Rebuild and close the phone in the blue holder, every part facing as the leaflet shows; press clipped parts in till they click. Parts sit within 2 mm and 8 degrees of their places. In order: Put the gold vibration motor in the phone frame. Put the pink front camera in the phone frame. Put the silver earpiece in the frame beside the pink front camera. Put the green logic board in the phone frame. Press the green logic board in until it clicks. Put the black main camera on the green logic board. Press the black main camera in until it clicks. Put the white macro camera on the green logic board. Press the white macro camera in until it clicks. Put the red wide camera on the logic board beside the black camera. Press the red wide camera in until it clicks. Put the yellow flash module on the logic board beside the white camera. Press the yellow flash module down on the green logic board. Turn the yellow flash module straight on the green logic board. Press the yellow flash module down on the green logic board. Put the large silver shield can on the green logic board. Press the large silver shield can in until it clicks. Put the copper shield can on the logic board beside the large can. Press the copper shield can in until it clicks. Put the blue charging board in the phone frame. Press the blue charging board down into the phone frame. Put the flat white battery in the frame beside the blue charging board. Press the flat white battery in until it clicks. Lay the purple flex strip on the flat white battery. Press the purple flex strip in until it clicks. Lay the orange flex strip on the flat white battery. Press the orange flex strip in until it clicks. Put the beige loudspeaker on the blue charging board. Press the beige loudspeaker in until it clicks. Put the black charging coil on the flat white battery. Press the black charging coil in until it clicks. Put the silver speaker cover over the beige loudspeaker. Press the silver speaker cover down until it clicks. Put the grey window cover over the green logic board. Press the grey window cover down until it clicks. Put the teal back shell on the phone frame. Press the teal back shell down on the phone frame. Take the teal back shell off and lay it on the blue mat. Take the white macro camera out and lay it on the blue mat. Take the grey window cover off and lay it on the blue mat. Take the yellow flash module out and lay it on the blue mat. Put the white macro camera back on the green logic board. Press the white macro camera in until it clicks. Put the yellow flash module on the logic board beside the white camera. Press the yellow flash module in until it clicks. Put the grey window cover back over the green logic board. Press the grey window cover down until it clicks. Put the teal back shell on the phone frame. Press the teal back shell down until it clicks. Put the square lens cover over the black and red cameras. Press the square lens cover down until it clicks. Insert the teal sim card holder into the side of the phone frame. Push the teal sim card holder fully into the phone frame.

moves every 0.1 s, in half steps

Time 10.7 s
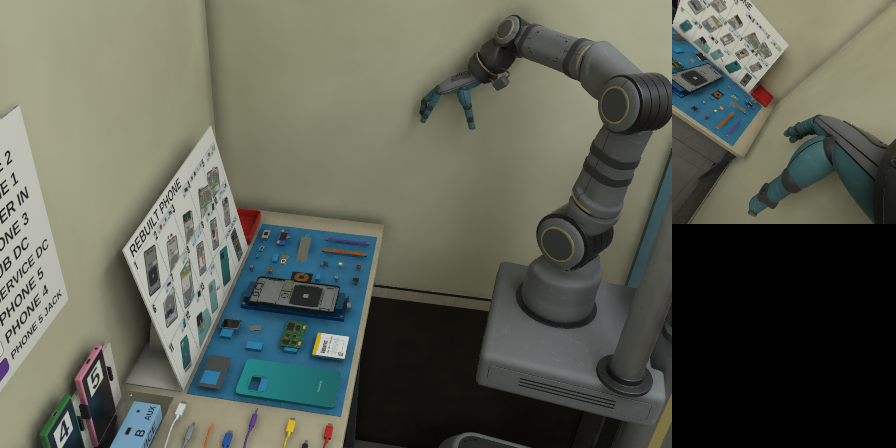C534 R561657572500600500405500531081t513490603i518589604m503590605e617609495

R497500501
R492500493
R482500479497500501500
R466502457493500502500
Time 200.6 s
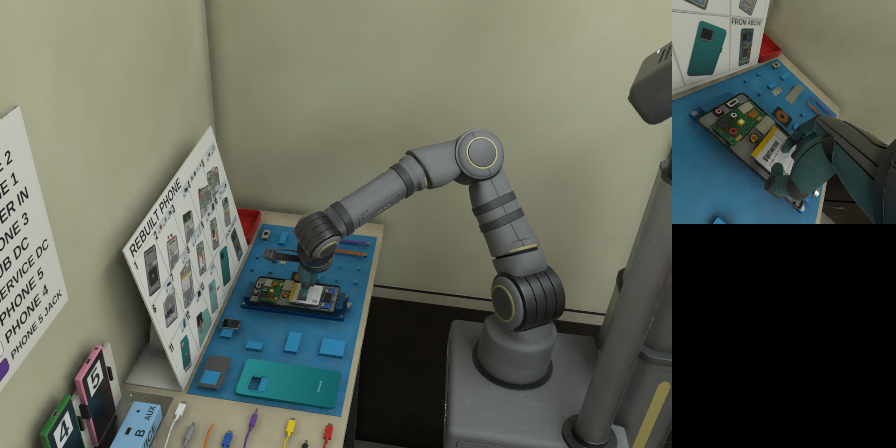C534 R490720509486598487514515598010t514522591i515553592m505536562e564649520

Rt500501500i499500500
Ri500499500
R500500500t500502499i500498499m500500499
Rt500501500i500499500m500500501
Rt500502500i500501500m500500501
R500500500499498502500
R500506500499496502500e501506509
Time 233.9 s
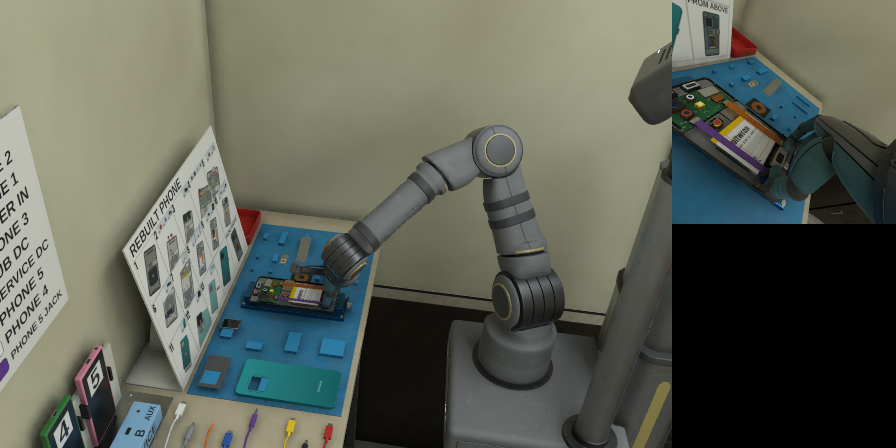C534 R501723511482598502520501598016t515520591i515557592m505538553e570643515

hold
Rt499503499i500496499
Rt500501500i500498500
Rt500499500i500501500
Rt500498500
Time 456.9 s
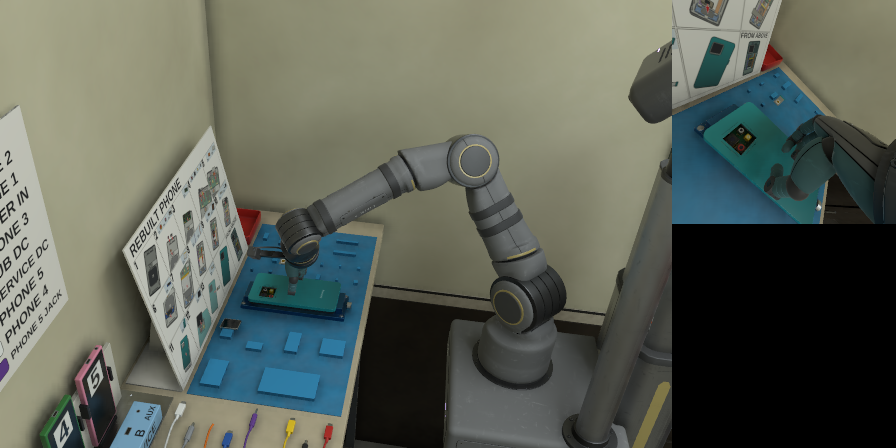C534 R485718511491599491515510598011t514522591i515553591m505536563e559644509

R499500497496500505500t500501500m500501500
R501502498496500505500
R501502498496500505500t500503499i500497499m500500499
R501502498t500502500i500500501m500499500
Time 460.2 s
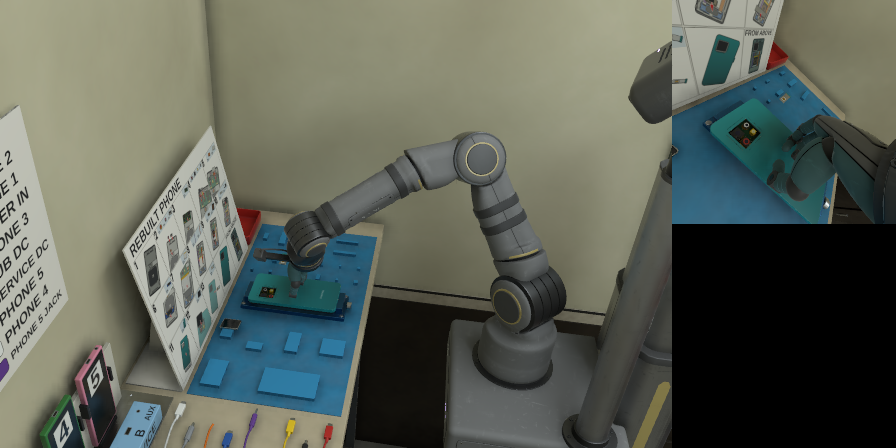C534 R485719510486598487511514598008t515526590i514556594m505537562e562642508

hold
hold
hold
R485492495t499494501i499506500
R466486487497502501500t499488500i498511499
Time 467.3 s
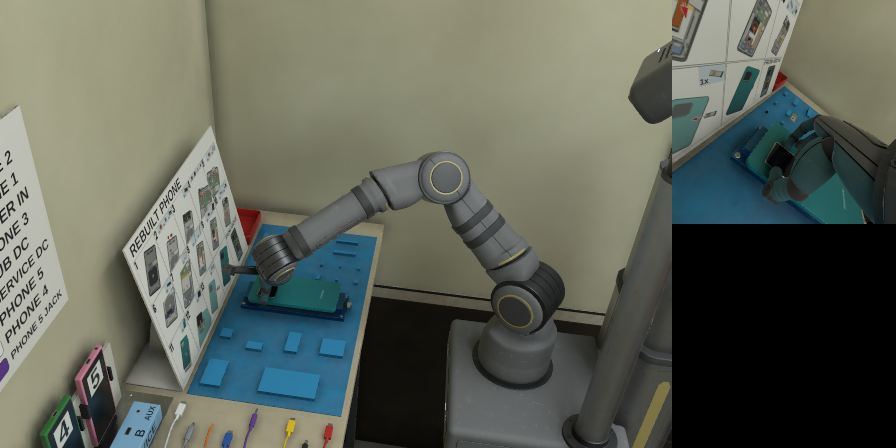C534 R471722512482598507517496598019t514517591i514560592m505538553e547651506

Rt500498500i500502500
Rt500497500i500503500
Rt499496500i499504500
Rt499495500i500503500
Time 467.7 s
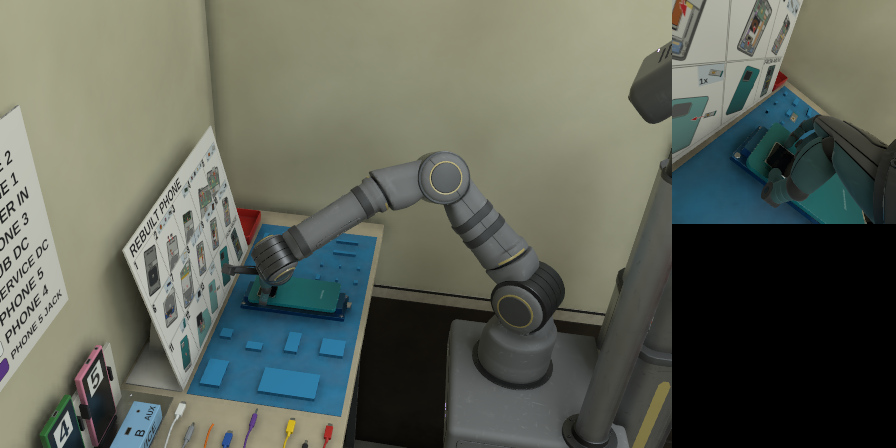C534 R471722512482598507517496598024t514515590i514563592m505538553e547651506

hold
R500498500t500499500i500501500m500499502
R500494500t501500501
R501490498497498501500t501505500i500494499m500499509
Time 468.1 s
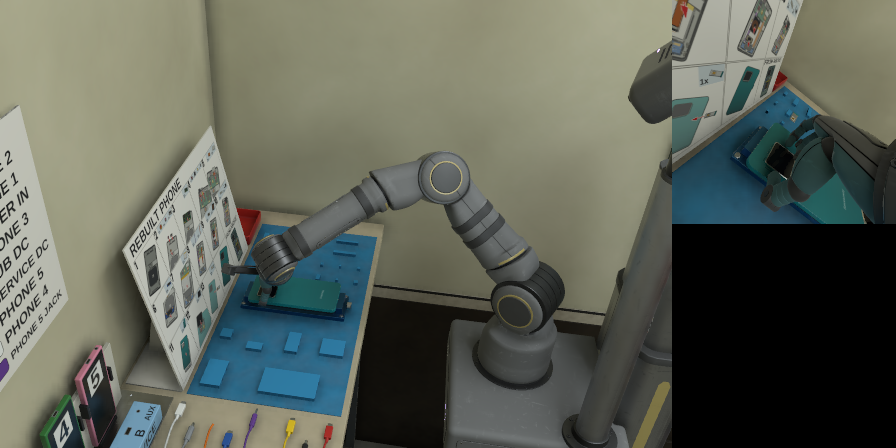C534 R471722512482598507517496598026t514513591i514565592m505537555e547651506

R501484498494498500500t501510500i501488500
R502482494488498498500t501511500
R499484489480498496500t501509500i501495500
R500488487478498497500t500506500i500498500
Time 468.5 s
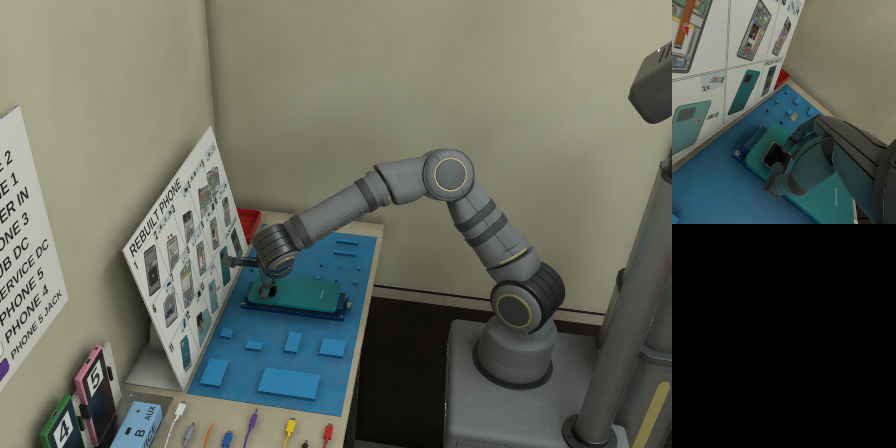C534 R471719510483599499515504599009t515524591i515554592m505536562e549650506

R500494487478498497500t499495499i500497499
R499496489482498496500t499496499i500495498m500500498
R500498494486498498500t500499500i500499500m499500500
R501500496490498497500t501503500m500500501
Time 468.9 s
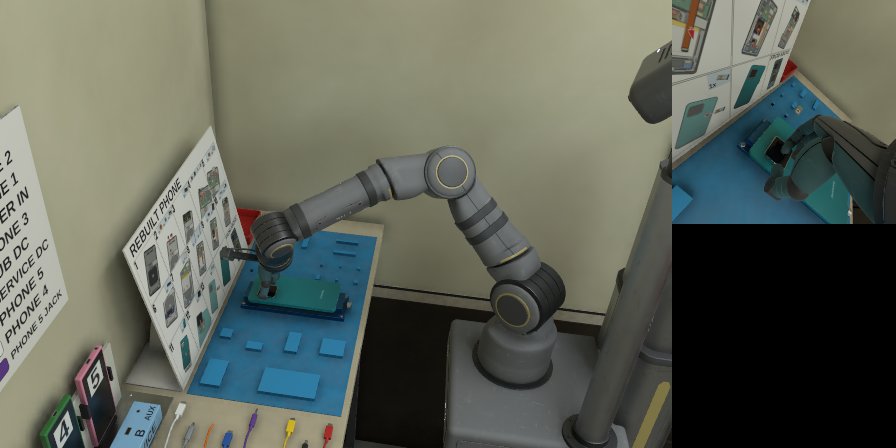C534 R471718508485598488515514598010t514522591i515551591m505536562e550650508

R501500498t501504500m500500501
Rt500501499i500500499
Rt500502500i500501500
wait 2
R499506502
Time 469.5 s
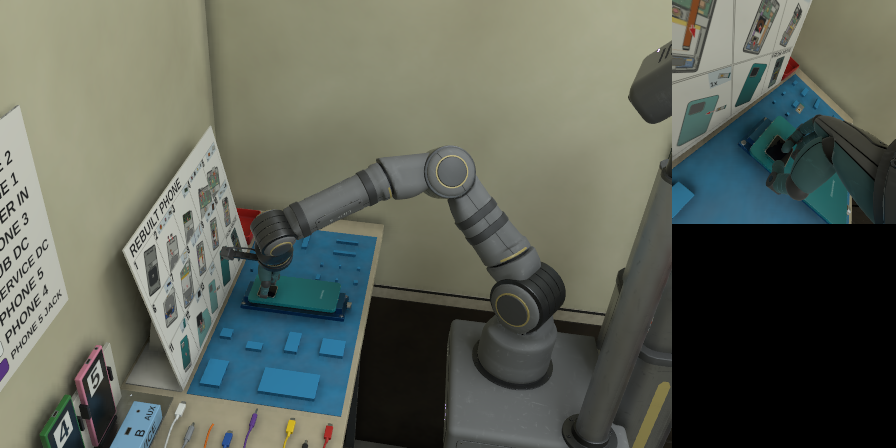C534 R471719508486598487514515598007t515525591i515553592m505536562e550650509

R499514504500498500500
R499518502
R501516503
R500518500
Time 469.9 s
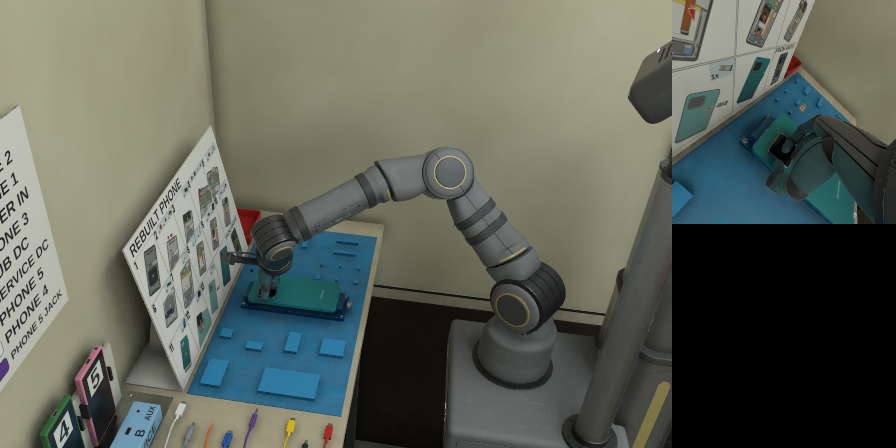C534 R471721508486598487513515598007t515526591i515553592m505536562e550651509

R500520500
R499526497
R499530497500500500500
R499530496
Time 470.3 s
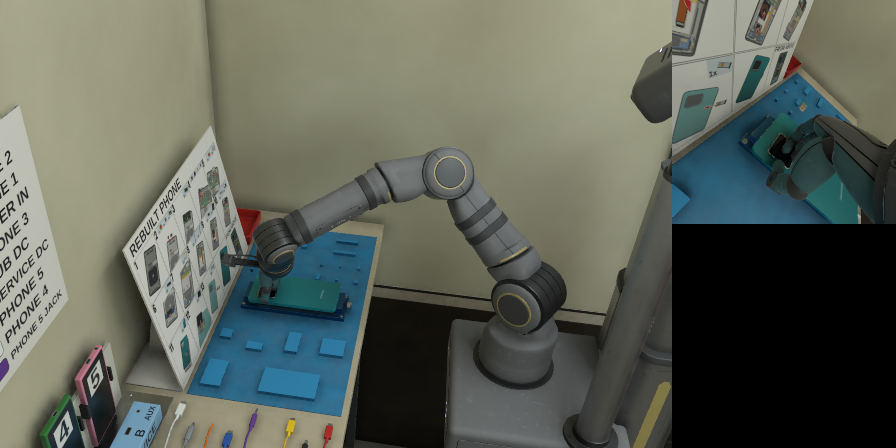C534 R471722509485598489513513598006t515526591i516550588m505536562e549651509

hold
hold
R497524495
R497514495i498504505
R499504497
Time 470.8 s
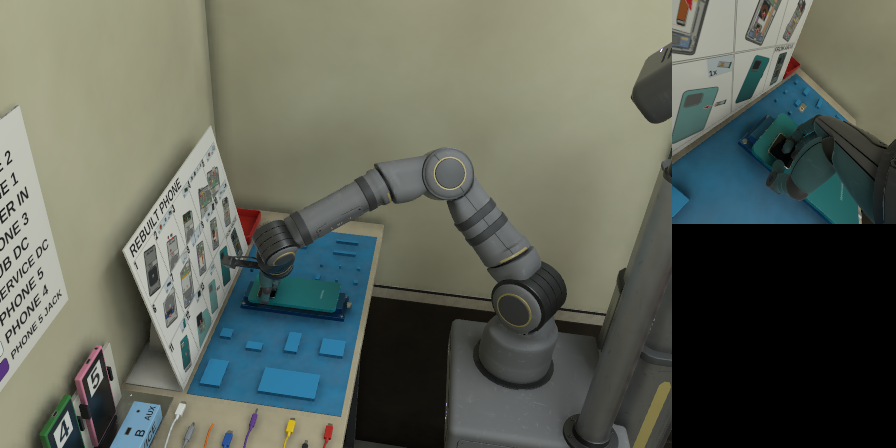C534 R471722509485598490513512598006t515526591i516550588m505536562e549651509

R499494497i498504506
R500486500i498505506
R500480500i498505505
R499478502
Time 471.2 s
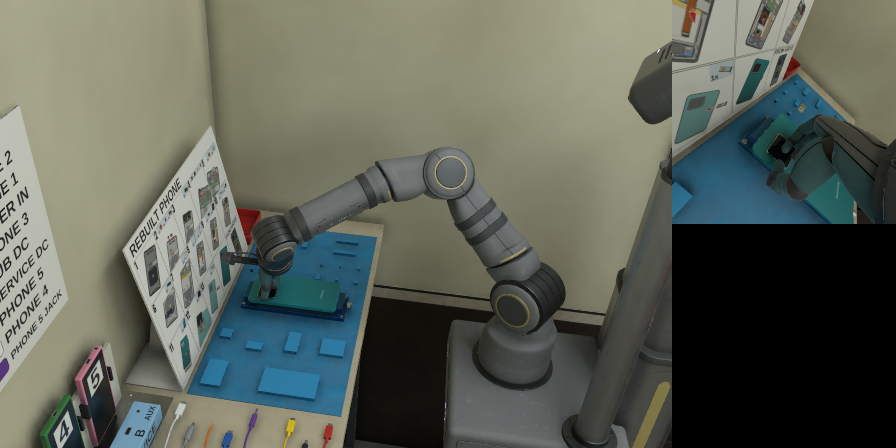C534 R471720508486598488513514598008t515526591i514555595m505536562e550650509

R500482500i500499499
Ri501497497
Ri501497497
hold
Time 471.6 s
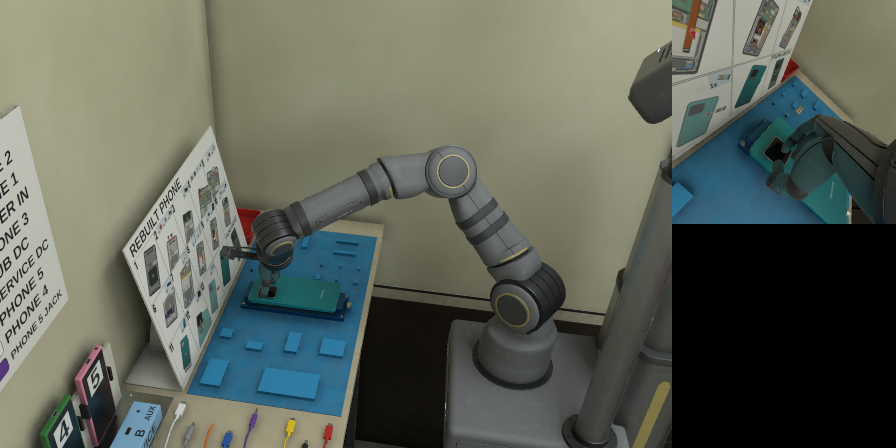C534 R471718508486598487513515598007t515526591i515553592m505536562e551650508

Ri500499499
R499500502500498500500t500497500i500503499
R499500508500494500500t500496500i500504499e505502510
R501500515500486500500
R503500528502476501500
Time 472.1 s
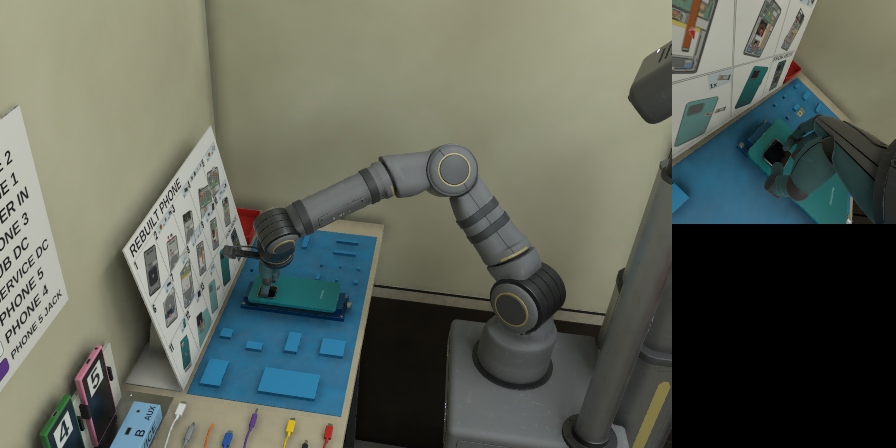C534 R471718509486598487510515598012t514523591i515557591m505536562e551650510

R505500537504468501500
R505500542504462501500
R507502544504460499500
R506500546504458499500
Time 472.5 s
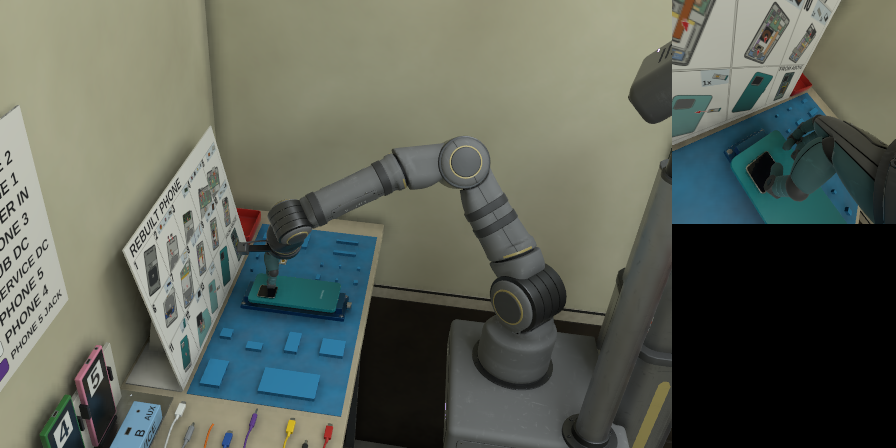C534 R472718517489599486485512598013t515522591i515557591m505536562e557647513

R506502546504458501500
R506502546504458501500
R506502546503458503500
R506502546503458503500
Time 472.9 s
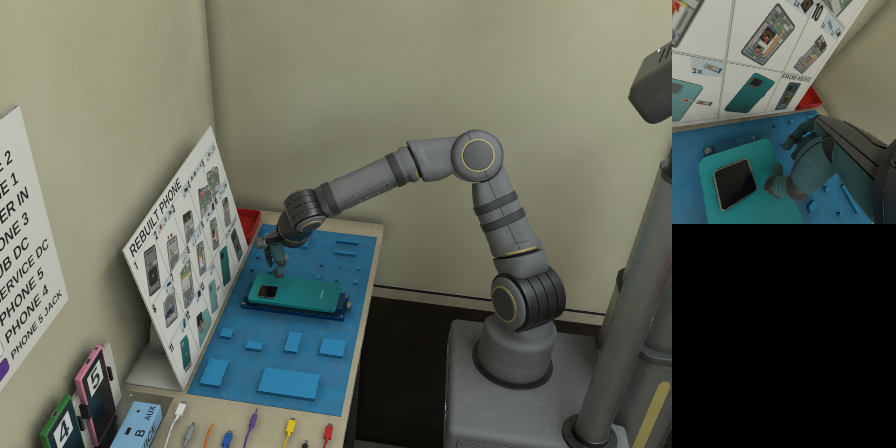C534 R474719525492599486460509591013t515522591i515557591m505536562e564646516

R506502546503458503500
R506504546502460501500
R504504546504460501500
R504504546503460503500
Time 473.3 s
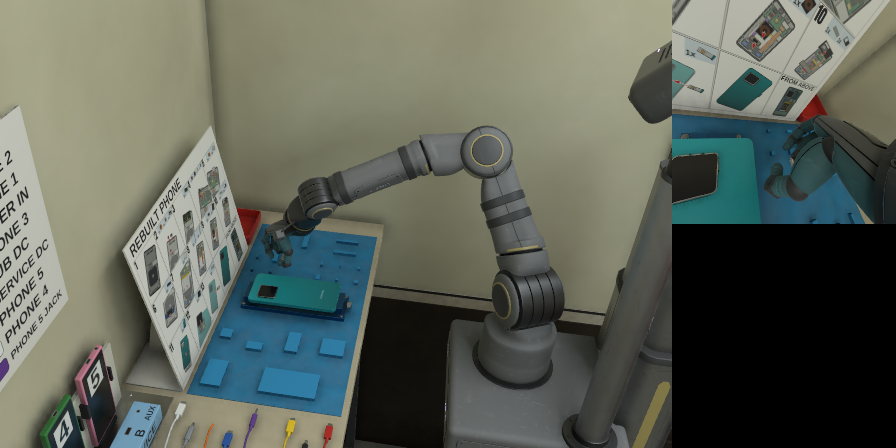C534 R475719532495599487440508580013t515522591i515557591m505536562e569647521

R504506546503458503500
R506506546501458503500
R506508546501458503500
R506508546501458504500
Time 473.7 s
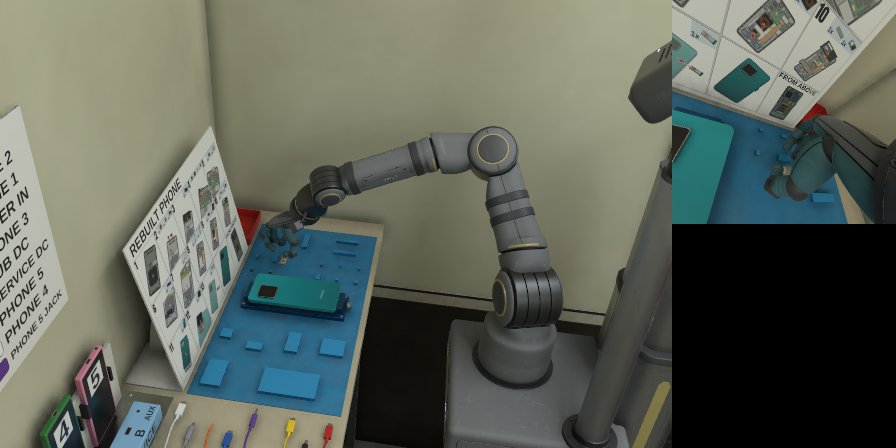C534 R476721542497599487420505559013t515522591i515557591m505536562e575652529

R506510546503458505500
R506512546503460505500
R507516544503460503500
R506518540501464503500
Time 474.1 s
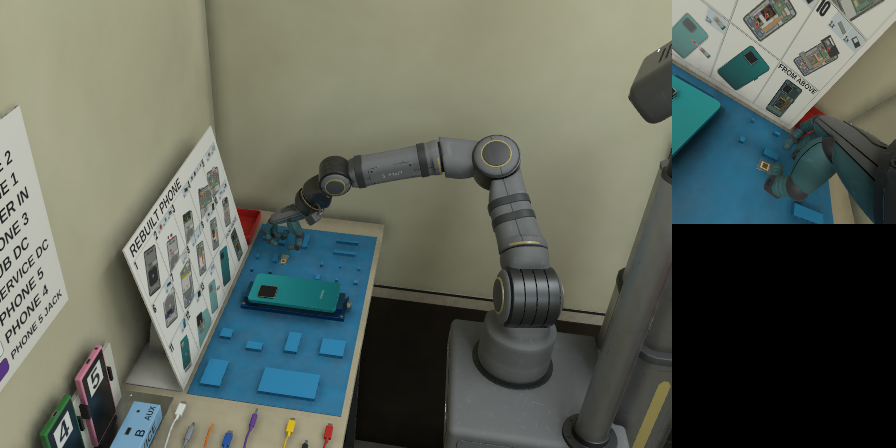C534 R477723550498599488407503537013t515522591i515557591m505536562e579661537

R504520533501468503500
R503518524501478503500
R502518513499486502500
R500512506
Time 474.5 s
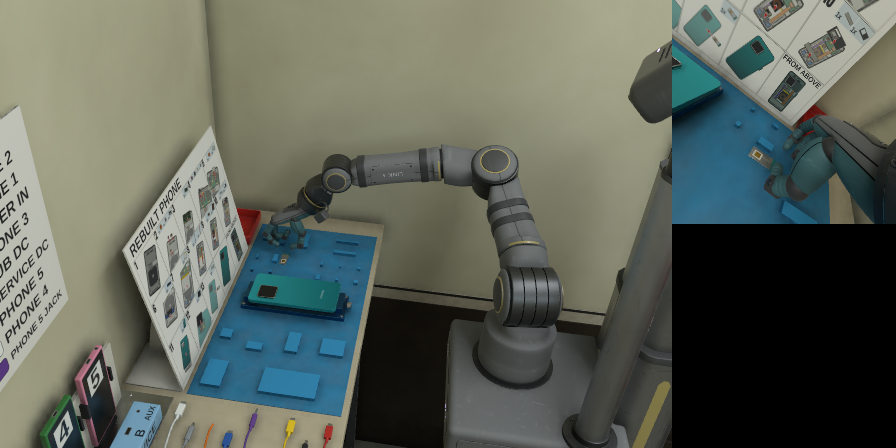C534 R477726554498599487403501524013t515522591i515557591m505536562e581670542

R499508504500496500500
R499504502
hold
R500502500
hold
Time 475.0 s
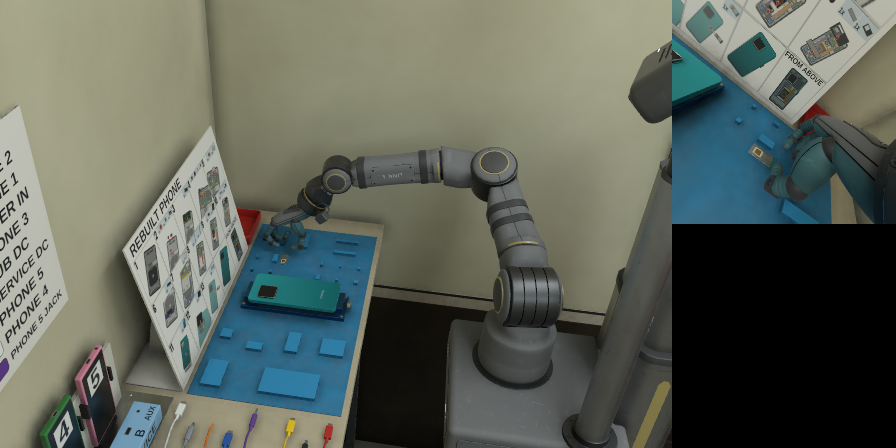C534 R477727554498599488403501523013t515522591i515557591m505536562e581671543

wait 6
R499500497
hold
hold
hold
R502506501
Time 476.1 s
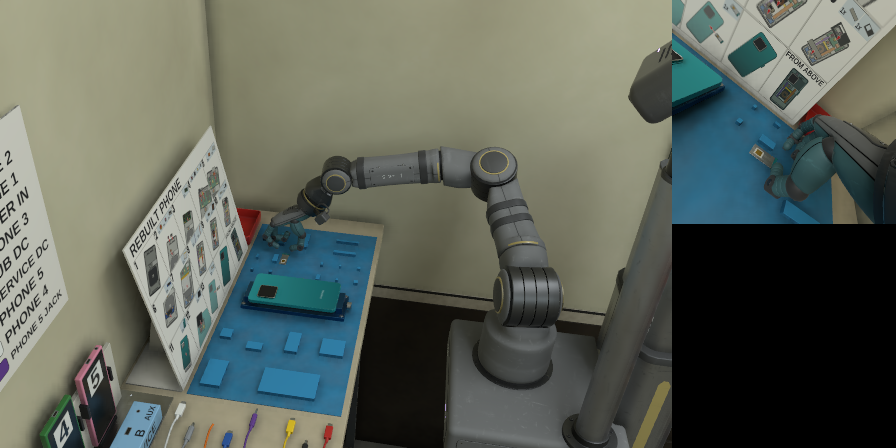C534 R477727554498599488403501523013t515522591i515557591m505536562e581671543

R502514501502498501500
R502518501
R500516500
R500512500
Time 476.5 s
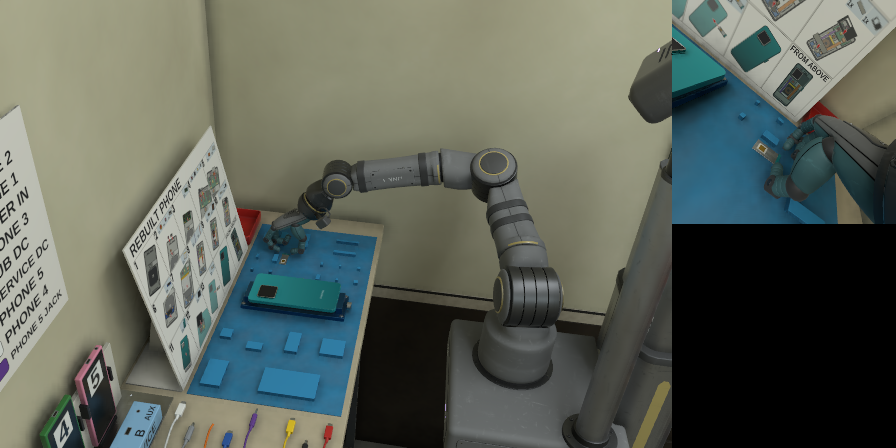C534 R478730554498599488403501522013t515522591i515557591m505536562e581672543

R500508500
hold
R500502500
Rt500503500i500497500
Rt500505500i500495500
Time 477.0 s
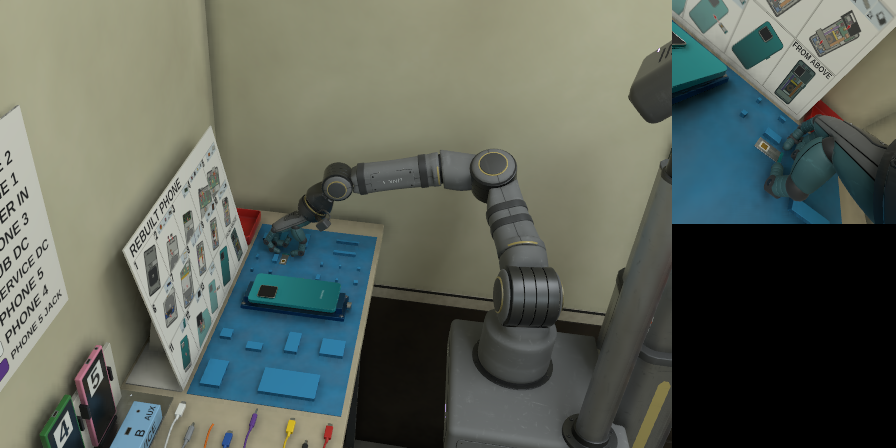C534 R478731554498599488403501522012t515522591i515557591m505536562e581672543

hold
Ri500495500
Ri500496500
Rt500498499i500499499
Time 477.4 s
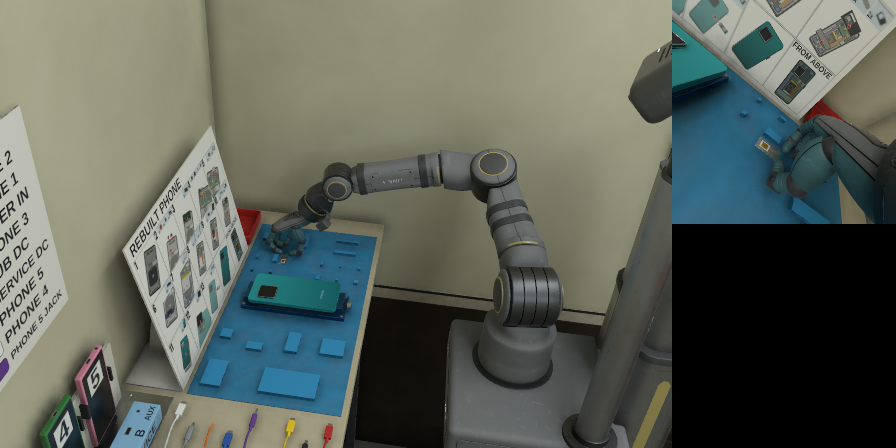C534 R478731554498599488403501522006t515526591i515552592m505536562e581672543

Rt500501498i501497498m500500499
Rm500500498
Rt500503499i500496499m500500497
R498496499t500504499i500496499
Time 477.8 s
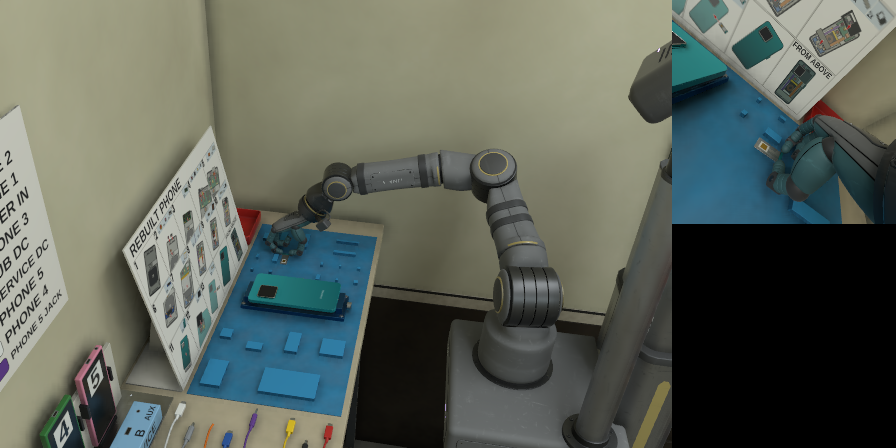C534 R478731554498599488403501522006t514525590i515551591m505536560e581672543

R499490497m500500497
R501482490t501503499
R506474477m500500497
R514474452
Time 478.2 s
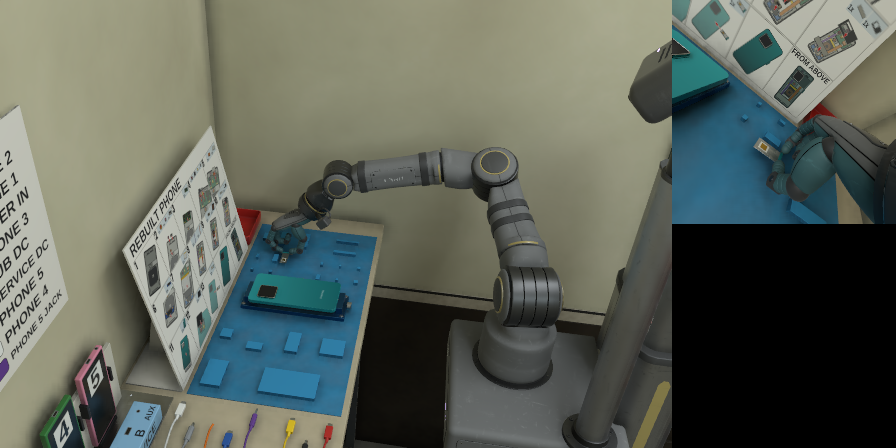C534 R478729552498599489403501522006t515525590i515551591m505536557e582670543

R518476432t500503499m500500498
R521484423498500499500
R519490428t500504498m500501498
R515496448t500505498i501496498
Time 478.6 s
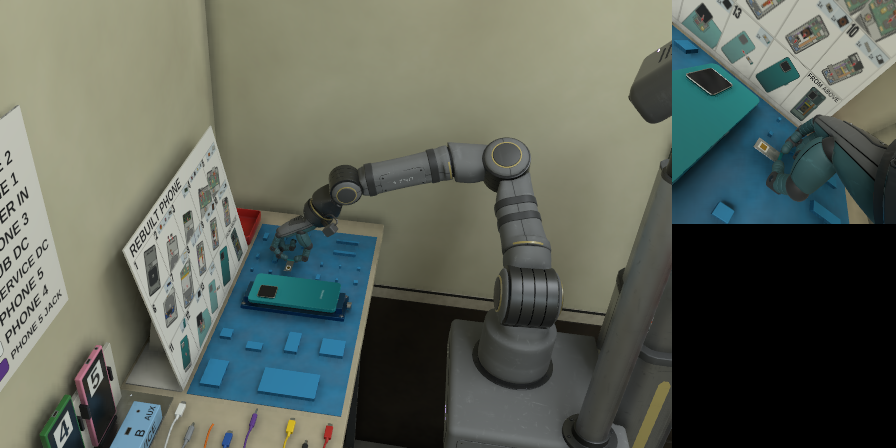C534 R482725540498599488403501523006t515525590i515550591m505537555e585663539

R509498467i501495498m500501498
R504498482
R503500490t500503499i500497499
R502500494
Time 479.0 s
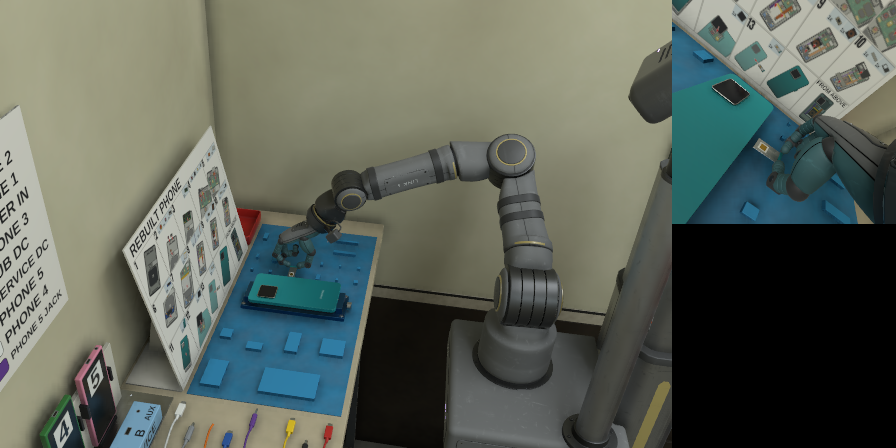C534 R483725535498599488403501522007t514525590i515550592m505538553e586661538

Rm500500501
hold
Rt501504498i501496498
hold
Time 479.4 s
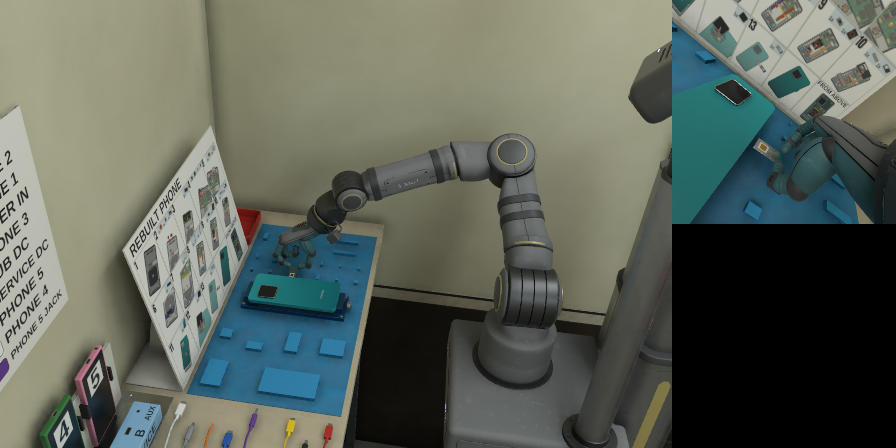C534 R483725535498599488403501522007t514525590i515550592m505538554e586661538

hold
hold
R499498497497502501500
R500498494496504501500
R501498492496502501500
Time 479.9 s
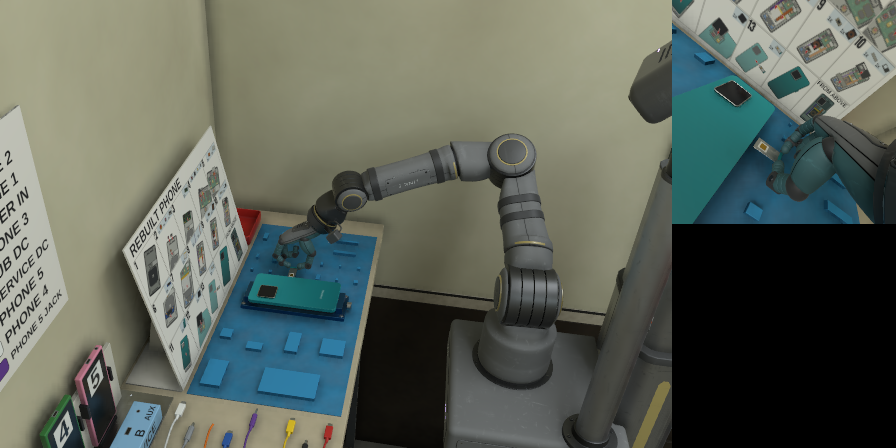C534 R483725534498599487403501523007t515525590i515550592m505538554e587661538

hold
R499500496
hold
hold
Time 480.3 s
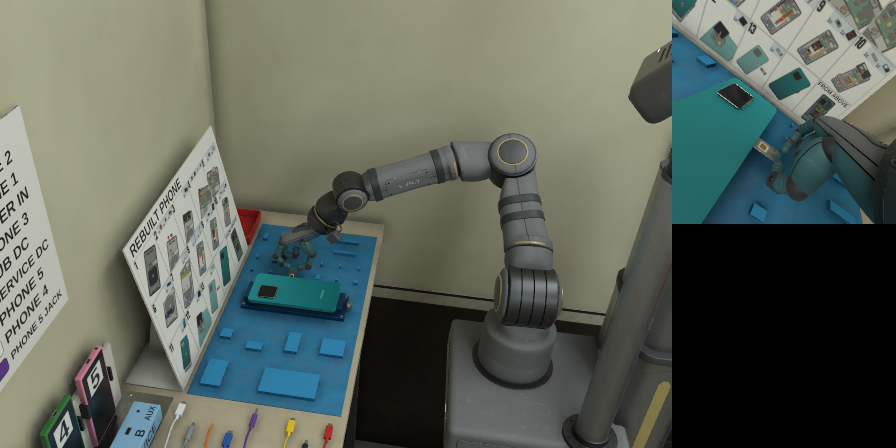C534 R483725533498599486403501523007t515525590i515550592m505538554e587660538

hold
hold
R498500499501502503500
R499500497
R499500496
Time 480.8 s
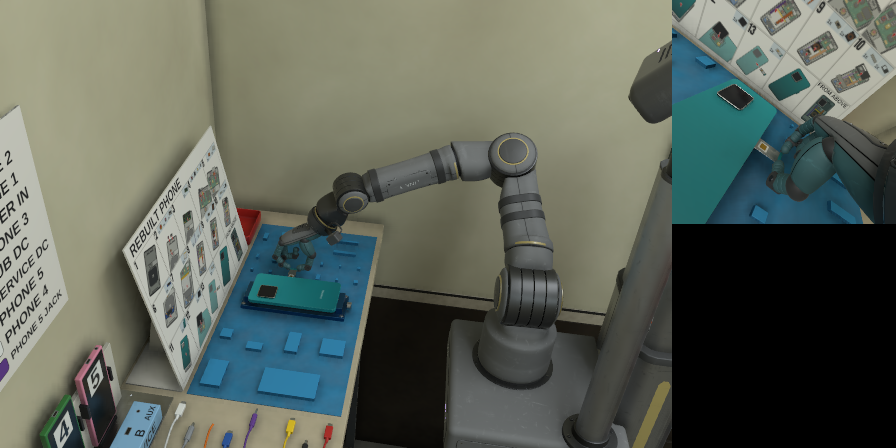C534 R483725533496599486403500524007t515525590i515550592m505538554e587660537

R499500496
hold
R499498497
hold
hold
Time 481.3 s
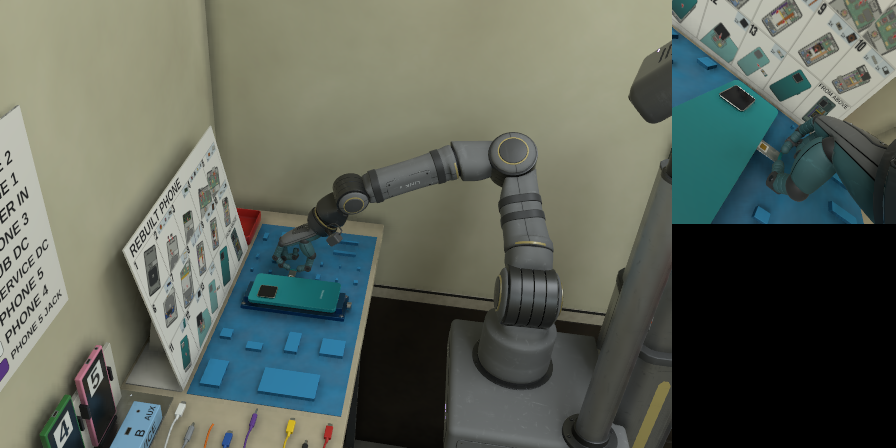C534 R483725533496599486403500524007t515525590i515550592m505538554e587659537

hold
R497500495
R497500489
R497500484
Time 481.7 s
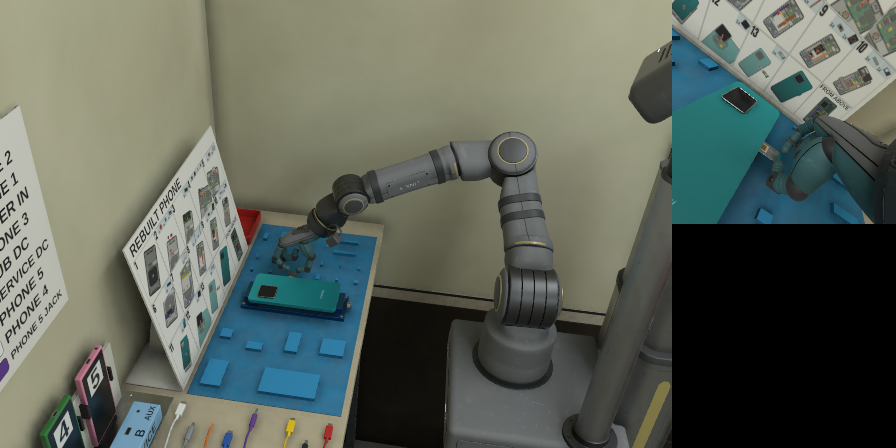C534 R483725532496599486403500524007t515525590i515550592m505538554e586659537

R497500484
R497500484
R497500484
R497500484
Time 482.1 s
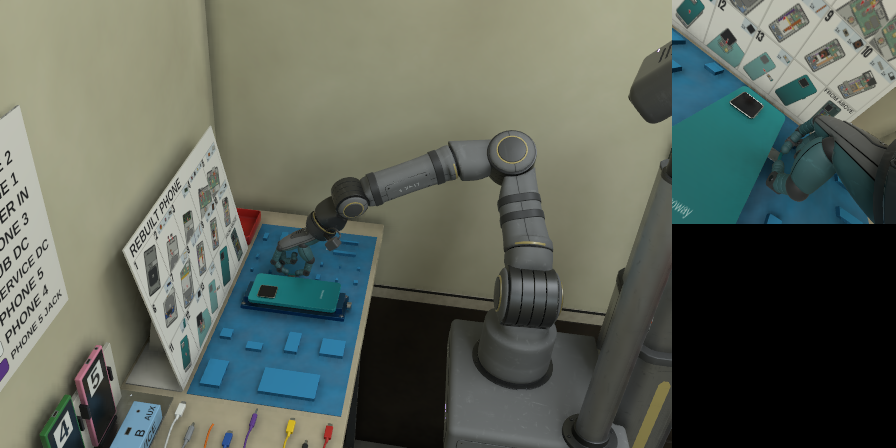C534 R482725528496599486403500524007t515525590i515550592m505538554e585658536

R498500487
R499500491
hold
hold
hold
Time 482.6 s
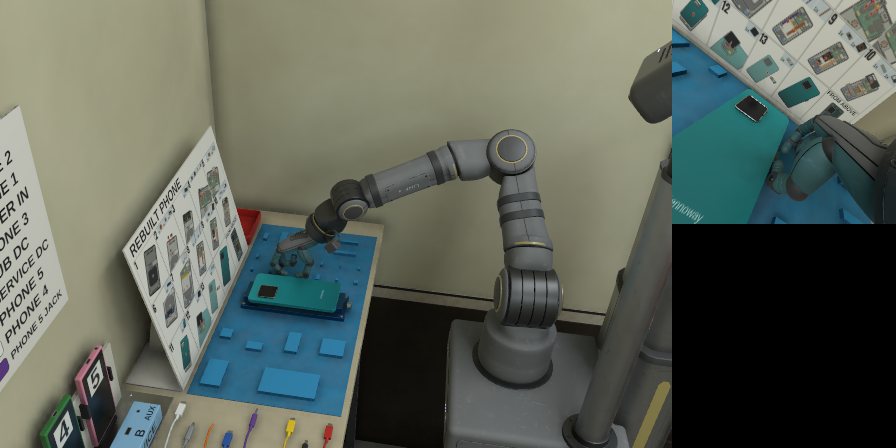C534 R482725527496599486403500524007t515525590i515550592m505538554e585657535

Rt500503499i500497499
Rt500501500i500499500
Rt500499500i500501500
Rt500498500i500502500
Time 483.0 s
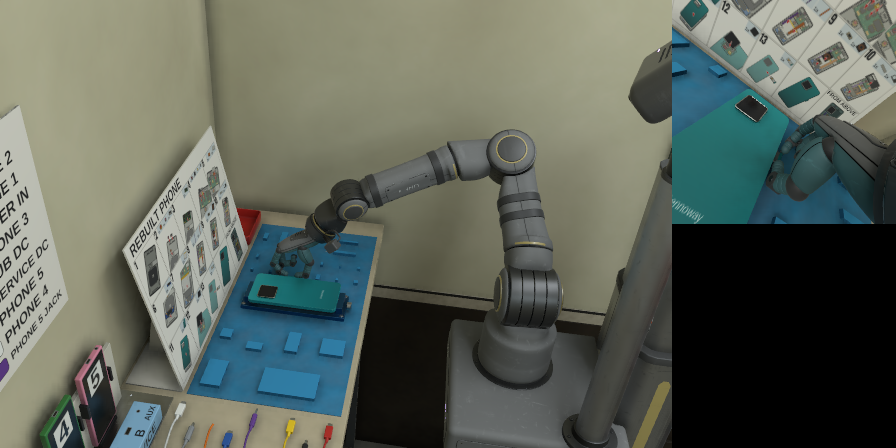C534 R482725527496599486403500524007t515525590i515551592m505538554e585657535

Rt500497500i500503500
Ri500505500m500499503
Rt500499500m500500505
Rm500499506
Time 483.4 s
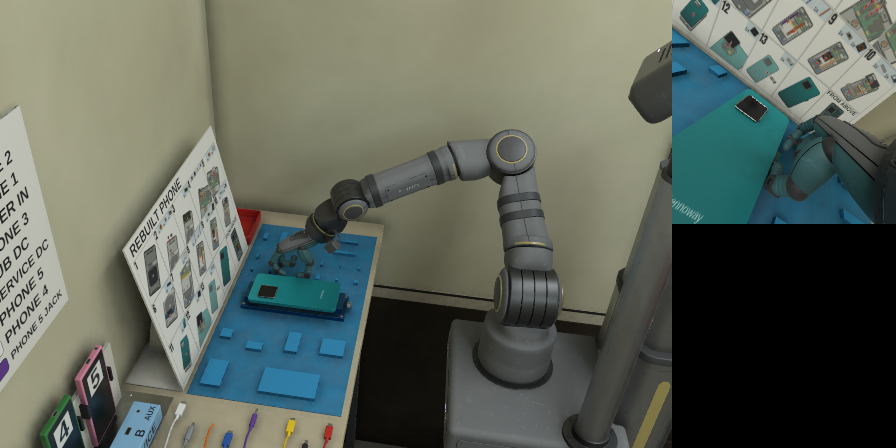C534 R482725527496599486403500524011t515522590i515555592m505537557e585657535

Ri499501500m500500505
R499500504
R499500508m500500502
R503500511
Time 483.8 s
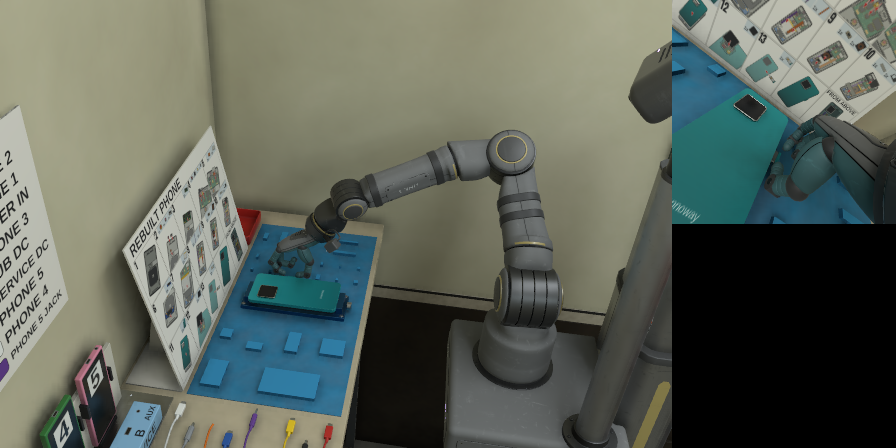C534 R482725528496599486403500524011t515523590i514556592m505537562e585657535

R506500515500498500500
R511502510503490497500
R517506506504482495500
R518508497
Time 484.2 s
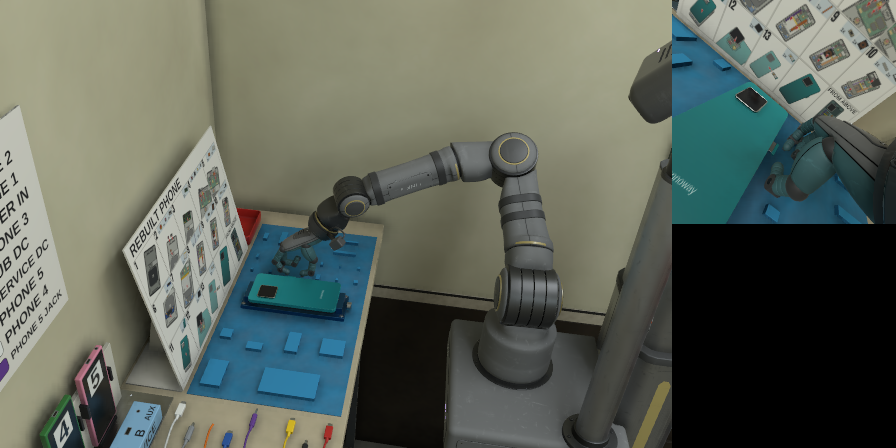C534 R485726529499599488402501518011t515523590i514556592m505536562e587660537

R516508495501492498500
R509504490
R504502489
R500500487
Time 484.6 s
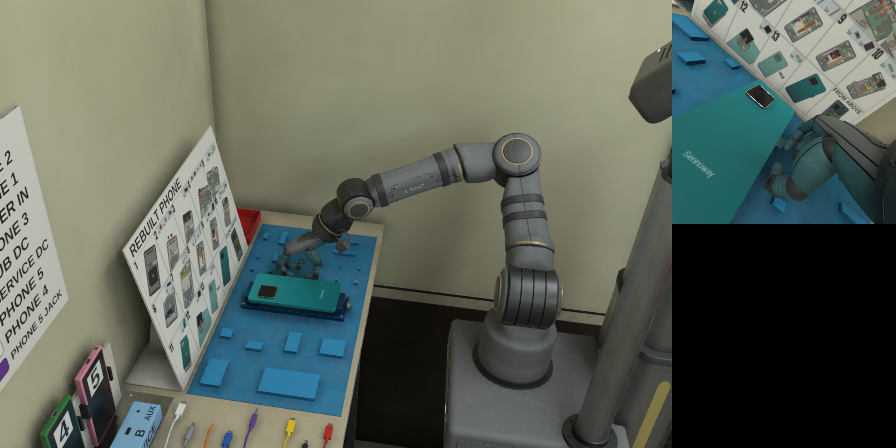C534 R486727528500599488401502516011t515523590i514556592m505536562e588660537

R498500487
R498500487
R497500489
R499500491
